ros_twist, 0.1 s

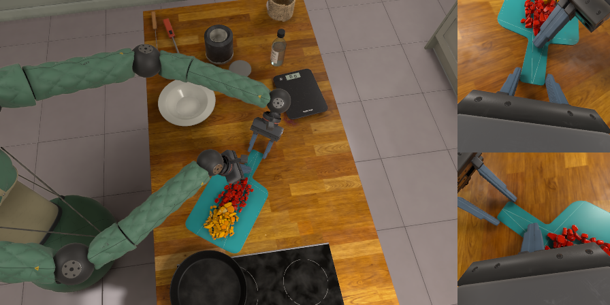R 869 506 18, 48 42 -77, 67 -74 1, 0. L 875 590 16, -5 -73 -68, -100 7 0, 51. Camera 1035 34 1240, -19 38 -91, 91 41 -2

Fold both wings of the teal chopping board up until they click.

right_twist: {linear: {x: 0.000, y: 0.000, z: 0.000}, angular: {x: 0.00, y: 0.00, z: 0.00}}
right_gripper: {position: 0.000}
left_twist: {linear: {x: 0.003, y: 0.004, z: 0.010}, angular: {x: 0.00, y: 0.00, z: 0.00}}
left_gripper: {position: 0.040}
